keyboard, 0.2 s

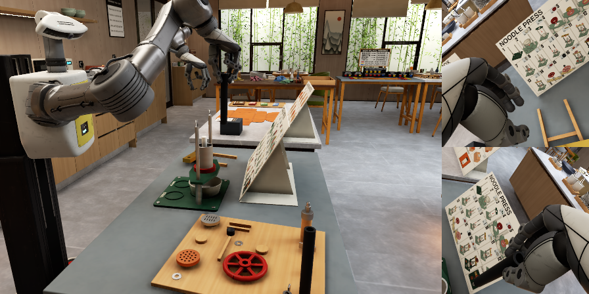R 10 86 1004, 1 100 0, 86 -1 52, 13, tips 16 35 134, 26 64 135, 7 65 135, -11 47 60. L -105 158 1424, 1 100 0, -98 1 19, 28, tips 15 -29 134, 25 -73 135, 7 -73 135, -11 -43 71. Base. Camera 492, 0 29 96, 100 1 0

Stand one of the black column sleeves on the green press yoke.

R> x13 L> x1 B -35 -1 -0.1
